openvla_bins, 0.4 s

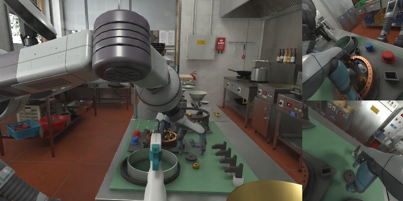R 174 217 904, -1 97 22, 100 2 -3, 41, tips 21 15 153, 22 101 155, 8 54 93. L 56 185 1078, -2 98 21, 29 -20 94, 119, tips 22 29 144, 31 -141 147, 7 -140 150. Camera 466, 1 -97 -22

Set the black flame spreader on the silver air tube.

129 143 130 128 128 128 71 128 133 128 128 123 128 128 128 128 128 128 128 128 128 128 255 129 129 128 128 129 128 128 128 128
